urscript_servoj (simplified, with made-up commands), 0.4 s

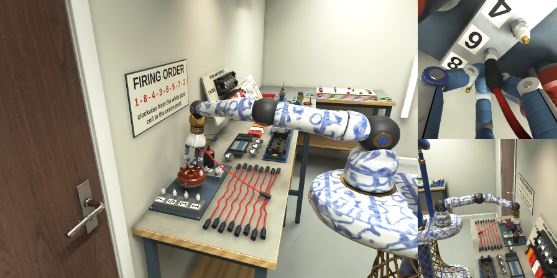R joints -5 79 -58 41 -116 -76 49, 714 -109 67, 9 7 -99, -18 98 6, 2, tips 0 -9 143, -9 7 136, -5 -4 140. Torso joints 578. Base. Camera 271 895 623, 32 -87 -37, -94 -34 -3
servoj([-0.0916, 1.3807, -1.0038, 0.7093, -2.0227, -1.3279, 0.8630])
rq_move(251)
set_thumb([0.000, -0.009, 0.143])
set_index([-0.009, 0.007, 0.136])
set_middle([-0.005, -0.004, 0.140])
set_torso([0.578])
set_base([0.000, 0.000, 0.0000])

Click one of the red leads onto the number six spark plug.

servoj([-0.0985, 1.3849, -0.9994, 0.7363, -2.0226, -1.3226, 0.8521])
rq_move(205)
set_thumb([0.000, 0.014, 0.128])
set_index([-0.021, -0.013, 0.119])
set_middle([0.023, -0.013, 0.118])
